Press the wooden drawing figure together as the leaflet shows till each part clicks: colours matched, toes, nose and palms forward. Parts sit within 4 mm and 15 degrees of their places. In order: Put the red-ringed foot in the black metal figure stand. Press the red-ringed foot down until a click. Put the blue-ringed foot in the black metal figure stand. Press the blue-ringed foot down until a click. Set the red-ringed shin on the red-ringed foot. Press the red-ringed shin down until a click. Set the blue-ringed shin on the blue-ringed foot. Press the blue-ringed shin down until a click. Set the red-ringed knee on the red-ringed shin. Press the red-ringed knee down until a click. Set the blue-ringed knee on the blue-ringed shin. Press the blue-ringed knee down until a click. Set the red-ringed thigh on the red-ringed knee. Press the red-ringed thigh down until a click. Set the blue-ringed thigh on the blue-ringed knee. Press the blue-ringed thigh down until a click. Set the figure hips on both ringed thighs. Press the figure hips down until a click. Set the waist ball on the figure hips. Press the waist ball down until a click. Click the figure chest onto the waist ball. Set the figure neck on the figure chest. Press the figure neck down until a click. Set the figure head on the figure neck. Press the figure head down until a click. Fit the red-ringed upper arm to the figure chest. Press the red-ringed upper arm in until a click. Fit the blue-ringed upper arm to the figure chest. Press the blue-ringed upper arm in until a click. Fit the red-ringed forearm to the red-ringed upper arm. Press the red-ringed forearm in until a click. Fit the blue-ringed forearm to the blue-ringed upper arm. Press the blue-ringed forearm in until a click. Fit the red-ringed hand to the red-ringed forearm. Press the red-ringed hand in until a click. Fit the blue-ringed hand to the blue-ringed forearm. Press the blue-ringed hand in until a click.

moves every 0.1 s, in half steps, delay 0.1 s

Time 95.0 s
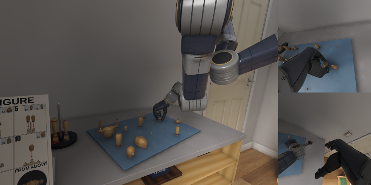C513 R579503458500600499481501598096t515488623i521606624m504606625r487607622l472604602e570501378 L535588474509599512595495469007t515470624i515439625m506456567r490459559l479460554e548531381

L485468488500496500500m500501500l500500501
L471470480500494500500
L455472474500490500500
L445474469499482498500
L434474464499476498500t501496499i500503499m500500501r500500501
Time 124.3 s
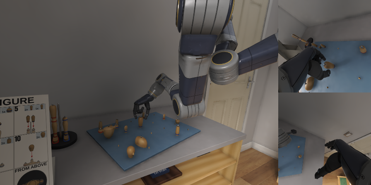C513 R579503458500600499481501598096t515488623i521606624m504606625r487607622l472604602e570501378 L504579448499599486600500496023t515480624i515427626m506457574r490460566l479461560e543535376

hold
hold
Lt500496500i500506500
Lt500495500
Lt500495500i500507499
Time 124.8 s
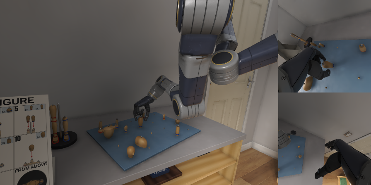C513 R579503458500600499481501598096t515488623i521606624m504606625r487607622l472604602e570501378 L504580448500599486600500496020t515478624i515430626m506457574r490460566l479461560e543535375

Lt500496500i500507499
Lt500496500i500506500
Lt500499500i500501500
Lt501495499i501504499m500500499r500500499l500500499
Lt501491498i501508497m500500497r500500497l500500497
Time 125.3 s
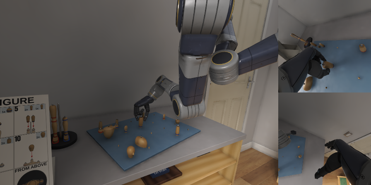C513 R579503458500600499481501598096t515488623i521606624m504606625r487607622l472604602e570501378 L504580448500599486600500496014t515474624i515435626m506457574r490460566l479461560e543535375

Lt501489497i501510497
Lm500500497r500500497l501500497
Lt501488497i502511497m500500497r500500497l501499497
Lm500500497
Lm500500497r500500497l500500498
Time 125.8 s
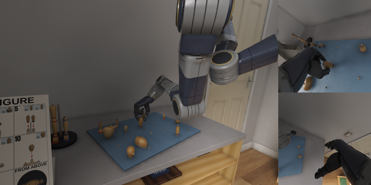C513 R579503458500600499481501598096t515488623i521606624m504606625r487607622l472604602e570501378 L504580448500599486600500496012t515473624i515436625m507456570r491460561l479460555e543535375

L502496499t500490498i501510498m500500497r500500497l500500498
L502486499t500492498i501508498m500500497l500500498
L498474497t500494499i500507499m500500497r499499498l500499498
L489466493500502500500i501506498m500499498l500499499
L476464489t501495499i501505498m500499500r499498500l500499500
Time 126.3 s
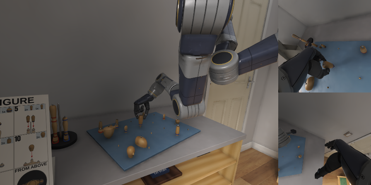C513 R579503458500600499481501598096t515488623i521606624m504606625r487607622l472604602e570501378 L503575448499599487600500495013t515474624i515435626m507456565r490460558l479460552e543535376

L463466483500504500500t501495499i501504499m500500501r500499501l500500501
L453468478500508500500t500496499m500500502r500499502l500500502
L442466473500510500500m500500502e490504492
L434464471500512500500i500504499m500500502r500500502l501500502
L427464468500514500500m500500502
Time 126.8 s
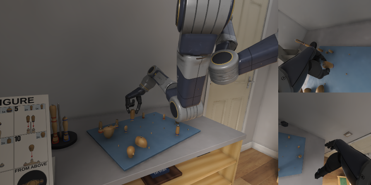C513 R579503458500600499481501598096t515488623i521606624m504606625r487607622l472604602e570501378 L488566442499599487599499487013t515474624i515435625m507456567r490458560l478459554e540536373

L421464465499514498500
L415464464500516500500r500500501
L414466462500518500500l500501501
L414468462500518500500m499500501
L413468463502518499500
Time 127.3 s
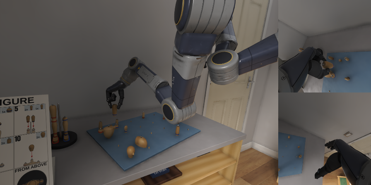C513 R579503458500600499481501598096t515488623i521606624m504606625r487607622l472604602e570501378 L464556432498599486596498472013t515474624i515435625m507456568r490459561l479460556e532537373

L412468461502518499500
L412470461500518500500
L414472462500518500500
L417476463500516500500
L421480465500514500500
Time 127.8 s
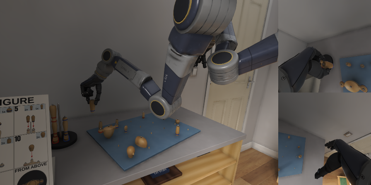C513 R579503458500600499481501598096t515488623i521606624m504606625r487607622l472604602e570501378 L439549422498599487590496456013t515474624i515435625m506456569r490459562l479460556e520533378

L427482468500512500500
L437484471500510500500
L445488473500510500500
L452494476500508500500
L459498481501504502500
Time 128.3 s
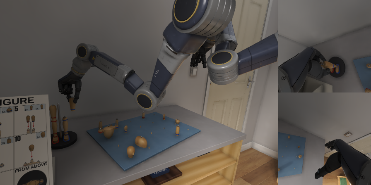C513 R579503458500600499481501598096t515488623i521606624m504606625r487607622l472604602e570501378 L422546415498599487585495448013t515474624i515435625m506456569r490459562l479460556e510528381

L469502484501502502500
L478506488
L489504493
hold
hold
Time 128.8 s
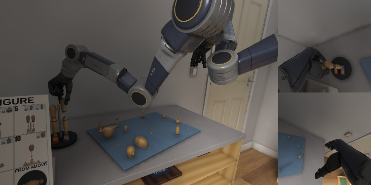C513 R579503458500600499481501598096t515488623i521606624m504606625r487607622l472604602e570501378 L415547412497599487584495446013t515474624i515435625m506456569r490459562l479460556e505526381

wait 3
L503498498
hold
hold
Lt500495500i501506499m500500501
Lt501491498i502510497m500500499r500500499l500499499
Lt501488498i502512497m500500497r500500497l500499498
Lt501488497
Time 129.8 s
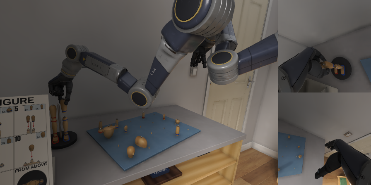C513 R579503458500600499481501598096t515488623i521606624m504606625r487607622l472604602e570501378 L415547412497599487584496446013t515474624i515435625m506456569r490459561l478460556e505526381

Lm500500497r500499497l501499498
Lm500500497l500499498
L503498498r500499498l500499498
L503506498
L503514498501500497500m500499499r500499498l500500499
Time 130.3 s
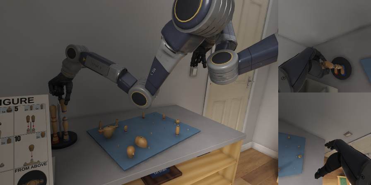C513 R579503458500600499481501598096t515488623i521606624m504606625r487607622l472604602e570501378 L415548412497599487584496446012t515473624i516435625m506456564r490458557l478458552e505526381

L503516498
L501512497
L502510499
L503508498
L503508498
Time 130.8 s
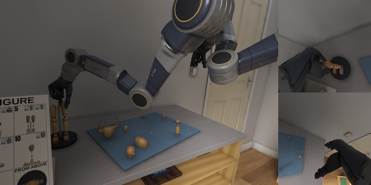C513 R579503458500600499481501598096t515488623i521606624m504606625r487607622l472604602e570501378 L415552412498599487584495446013t515473624i516435625m506455563r490457556l478458551e505527380

L503508498
L503504498
hold
hold
Lt501491498i501509498
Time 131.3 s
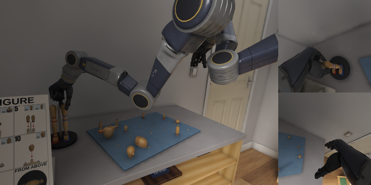C513 R579503458500600499481501598096t515488623i521606624m504606625r487607622l472604602e570501378 L416553412498599487584495446012t515473624i516435625m506455563r490457556l478458551e506527380

Lt500497499i500503499
Lt500501500i500499500
Lt500502500i500498500
Lt500503500i500497500
Lt500504500i500496500
Lt500502500m500500501r500501501l500500501
Lm500501505r500502504l501502503
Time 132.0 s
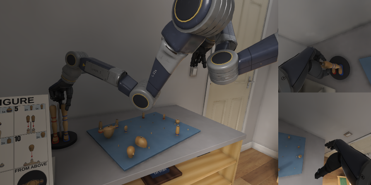C513 R579503458500600499481501598096t515488623i521606624m504606625r487607622l472604602e570501378 L416554412498599487584495446019t514477624i515431625m506455563r490457556l478458551e506528379

L503492498t501499500m500502507l501502505
L503472498503500505500m500501507r500501506l500501504
L505452497506500510500m500500506r500501505l500500502
L506464498t500499500m500499503r500501504l500500502
L506486498m500500502
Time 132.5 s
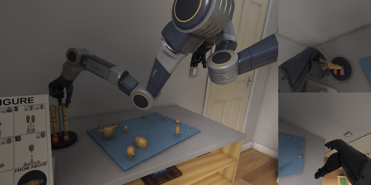C513 R579503458500600499481501598096t515488623i521606624m504606625r487607622l472604602e570501378 L416548412494599489584499446018t515477624i515429626m506457572r490459563l478460556e506528380

Lr500500502l500500502
Lt500496500i500505500m500500501l501501502
Lt500489500i500512500
L502498499t500496499i500505499l501500501
Lt500499500i500503500
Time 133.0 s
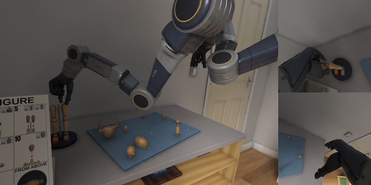C513 R579503458500600499481501598096t515488623i521606624m504606625r487607622l472604602e570501378 L416547412494599490584500446008t515470624i515437626m506457574r490460566l479461559e506528380

Lt500497500i500503500
Lt500498500
Lt500496500
Li500504499
Lt500494499i501507498m500500498r500500498l500500499
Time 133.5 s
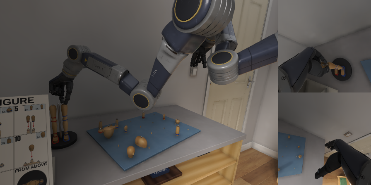C513 R579503458500600499481501598096t515488623i521606624m504606625r487607622l472604602e570501378 L416547412494599490584500446004t515468624i516441626m506456574r490460566l479461559e506528380

Lt500499500i500501500m500500501r499500500l500500501
Li500497501m500500501r500500501l500500501
Lr500500501
hold
L503500498
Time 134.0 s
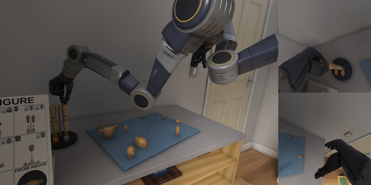C513 R579503458500600499481501598096t515488623i521606624m504606625r487607622l472604602e570501378 L416547412494599490584500446001t515465624i516441626m506456574r490460566l479461560e506528380

Lt500496500i500504500
L502502499i500505500
L502504499t500496500i501506500
L502506496t500499500i501505499
L502512496t500496499i501505498m500500499l500500499
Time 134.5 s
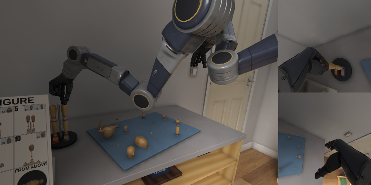C513 R579503458500600499481501598096t515488623i521606624m504606625r487607622l472604602e570501378 L416548412494599490584500446000t515463625i516445626m506456574r490460566l479461560e507528380

L502520496t501491497i501508497m500500497r500500497l500500497
L504528495t501487496i501510496
L504528495t502489496m500500497r500500497l501500497
Lt501489496i502512495m500500497r500500497l501499497
Lm500500497r500500497
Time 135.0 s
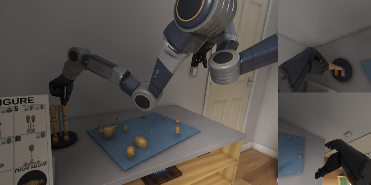C513 R580503458500600500481500598096t515488623i521606624m504606625r487607622l472604602e570501378 L416548412492599491584502447000t515462624i516446625m506456570r490460562l479460556e507528379

hold
L504524495t501491497i501509497m500500498r500500498l500500499
L504512495t500497499i500503499m500500501r500500501e505500504
L505500497t500501500i500499500l500500501e503496508
L503494498t500502500i500498500e499496506
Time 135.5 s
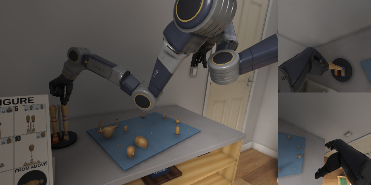C513 R580503458500600499481501598096t515488623i521606624m504606625r487607622l472604602e570501378 L416548412493599491584501446000t515463624i516445625m506456569r491460560l479460554e507528380

L504486495t500504500i500497500e498494504
L511472495i499497500e499494506
L519464497500502500500t500501500i499496500m500500501r500500501l500501501e502496506
L537476495500510500500m500500502r500500502l500501502e512506500
L556492495499520498500t500503500i499495500m500501503l500501503
